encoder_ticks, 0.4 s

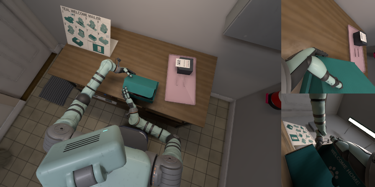R joints 27 20 -73 96 -68 -65 107, 424 51 887, 91 20 -35, 24 43 87, 29, tips 47 87 62, 24 125 75, 4 133 80. L joints 44 21 -15 65 102 -88 91, 562 67 911, -28 -94 -18, -62 3 79, 81, tips 12 11 103, 18 -88 105, 8 -95 104. Torso joints 282. Base. Camera 140 -92 1797, 31 7 -95, 26 -97 1
2358,2280,1215,3143,1269,1304,3260,29,47,87,62,24,125,75,4,133,80,2547,2289,1872,2791,3205,1049,3089,81,12,11,103,18,-88,105,8,-95,104,282,0,0,2048

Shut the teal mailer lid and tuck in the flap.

2316,2279,1247,3232,1494,1332,3105,20,47,87,62,21,114,88,3,125,90,2496,2286,1883,2866,3146,1105,2999,73,12,11,103,18,-89,104,1,-81,107,282,0,0,2048
